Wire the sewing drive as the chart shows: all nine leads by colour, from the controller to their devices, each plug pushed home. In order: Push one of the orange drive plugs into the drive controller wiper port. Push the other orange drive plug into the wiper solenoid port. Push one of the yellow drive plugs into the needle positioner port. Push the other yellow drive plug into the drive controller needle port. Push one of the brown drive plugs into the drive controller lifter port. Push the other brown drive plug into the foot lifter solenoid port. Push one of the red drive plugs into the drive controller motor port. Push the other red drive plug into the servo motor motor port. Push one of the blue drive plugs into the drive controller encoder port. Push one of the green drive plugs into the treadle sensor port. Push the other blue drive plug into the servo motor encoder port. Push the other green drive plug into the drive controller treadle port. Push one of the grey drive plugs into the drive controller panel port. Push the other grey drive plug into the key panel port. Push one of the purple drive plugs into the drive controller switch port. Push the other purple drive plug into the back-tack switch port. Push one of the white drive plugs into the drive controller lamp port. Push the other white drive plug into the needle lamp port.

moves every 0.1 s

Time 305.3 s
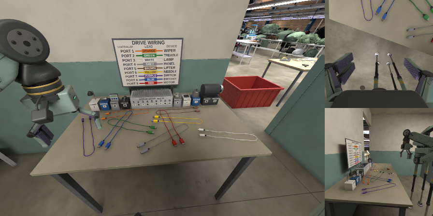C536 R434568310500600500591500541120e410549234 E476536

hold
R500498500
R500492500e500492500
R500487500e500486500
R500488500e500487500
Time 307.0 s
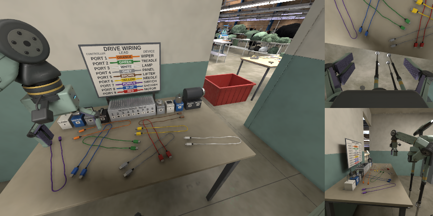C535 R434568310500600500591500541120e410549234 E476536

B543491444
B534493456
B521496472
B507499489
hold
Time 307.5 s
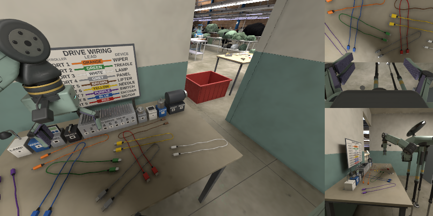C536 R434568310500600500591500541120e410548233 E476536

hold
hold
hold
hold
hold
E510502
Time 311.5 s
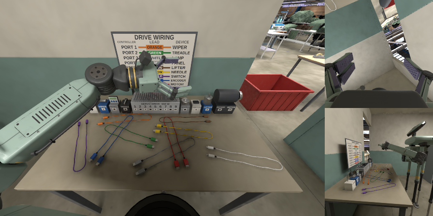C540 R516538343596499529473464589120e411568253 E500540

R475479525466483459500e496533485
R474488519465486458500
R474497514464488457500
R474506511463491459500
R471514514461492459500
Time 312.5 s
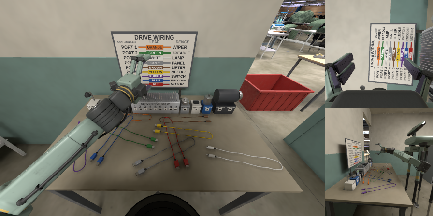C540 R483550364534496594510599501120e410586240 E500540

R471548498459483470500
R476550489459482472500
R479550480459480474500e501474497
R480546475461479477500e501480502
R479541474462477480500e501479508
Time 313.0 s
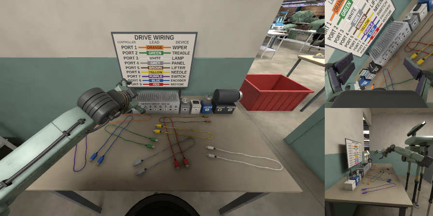C540 R470575357514552584565559452120e410575238 E500540

R477533480465477484500e501478516
R476523488469478488500e501480525
R475517494472478490500e501483528
R476513496474479493500e502485531
R480508495477481495500e503488530
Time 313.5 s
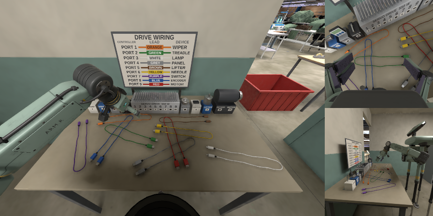C540 R457588350504588547592515465120e411567249 E500540

R484504494479483496500e504488528
R487501494481485497500e505487525
R490499493483487499500e505490523
R492497493485489499500e505492520
R493497494487490499500e504493516
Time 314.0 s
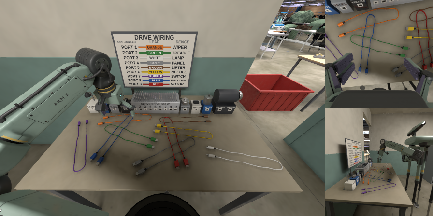C540 R451588346501599515599501488120e413561261 E500540

R494497494489492500500e504494514
R497497495492494501500e503496510
R498497497494495500500e503496508
R498497498496497500500
hold
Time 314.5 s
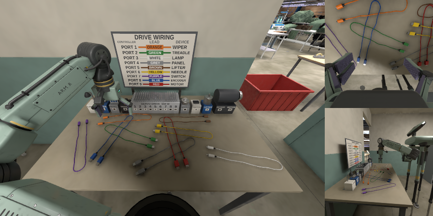C540 R449587343500600501600500500120e414559266 E500540

hold
hold
R500500500500500500460
R500500500500500500460
R500500500500500500460
R500500500500500500460
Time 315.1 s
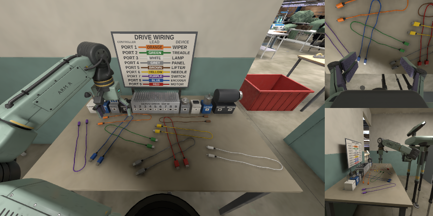C540 R449587343500600500600500500108e414559266 E500540

R500500500500500500460
R500500500500500500460
R500500500500500500460
R500500500500500500460
R500500500500500500461
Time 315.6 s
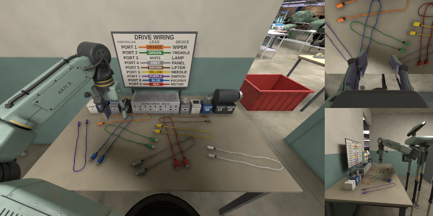C540 R449587343500600500600500500058e414559266 E500540

hold
hold
hold
hold
hold
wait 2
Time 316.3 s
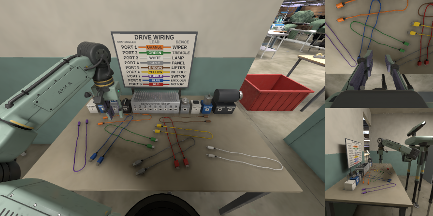C540 R449587343500600500600500500033e414559266 E500540

R497503504500494500500e502491498
R492506508500487500500e504482495
R486510514500478500500e507473494
R482513518500472500500e507479500
R478515522500466500500e505491507
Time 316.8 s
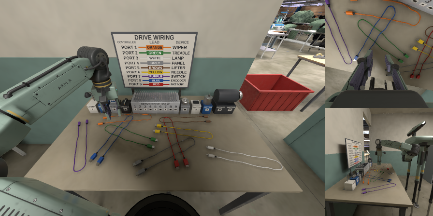C540 R442592350500600499594500535033e417550265 E500540

R475517525500462500500e503501514
R475517525501461501500e501508516
R476518526501460501500e502508517
R475518526501460500500e503507518
R475518526500460500500e505505519
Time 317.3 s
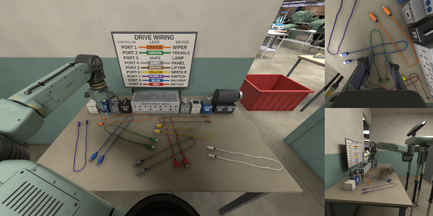C540 R430600362500600499553500585033e418553274 E500540

R475518526500460501500e506506520
R476518525501461501500e506506521
R475519526501461501500
R474520527502463501500
R475523526503470501500
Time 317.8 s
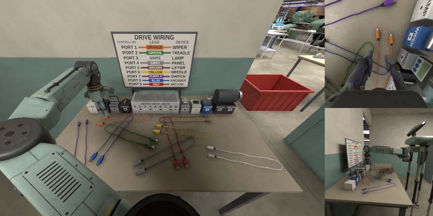C540 R416610376500600500483500599033e422557286 E500540

R479524523504480501500
R483521518504489502500
R489515513504496502500
R494509507503499501500e500502501
R497505504502499501500
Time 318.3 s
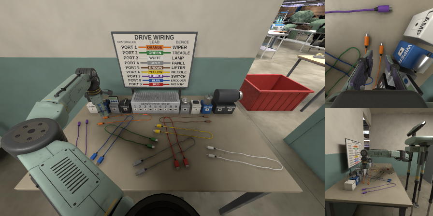C540 R408620384498600506464494593033e424563292 E500540

hold
R500501501
hold
hold
hold
R500504501500502501489
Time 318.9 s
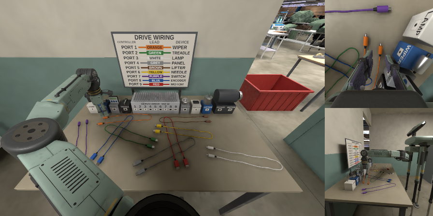C540 R408620385497600506464493593033e424563292 E500540

R501510503499504502500
R501517505499504502500
R501521505500504502500
R500520503
R500516502
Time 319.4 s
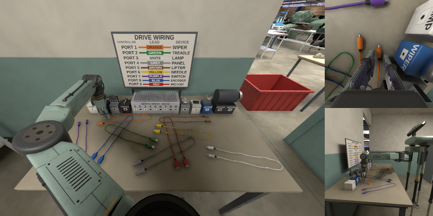C540 R408628387495600506470493595022e424567294 E500540

R500509501
R500505501
R500502500
hold
R500500500
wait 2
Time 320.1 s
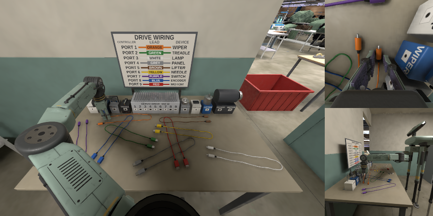C540 R408631387495600506469493595022e424569294 E500540

R500500500500500500478
hold
hold
hold
hold
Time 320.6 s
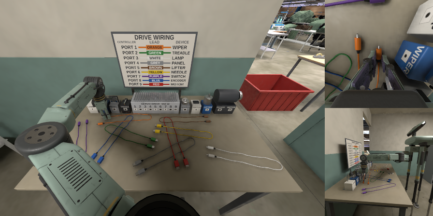C540 R408631387495600506469493595013e424569294 E500540

hold
hold
hold
hold
hold
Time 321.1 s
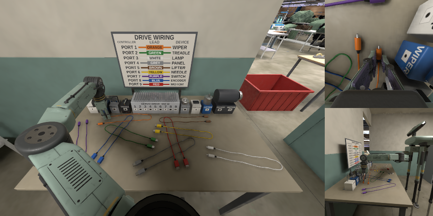C540 R408631387495600506469493595013e424569294 E500540

R500492499498500498500
R501482497496500497500
R504473488496502497500e501486499
R507470477496504497500e495480485
R512469467498509498500e488477471
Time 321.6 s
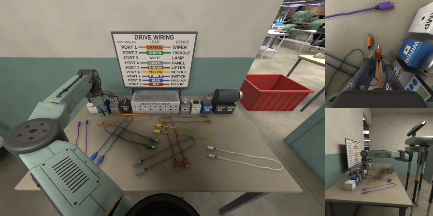C540 R411620380499600500473499596013e424563292 E500540

R518471463499515499500
R524479471499525499500
R530487483499533499500
R532495495499538500500e499498497
R532499502499539501500e502500505
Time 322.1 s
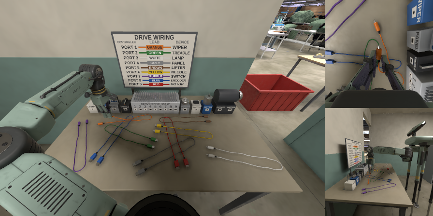C540 R425611370499600500527500596013e419557280 E500540

R532501506499540500500e503503508
R531502506500539500500e503503509
R531502506500539500500e503504509
R531501506501538500500e503505510
R531502507501538500500e503506510
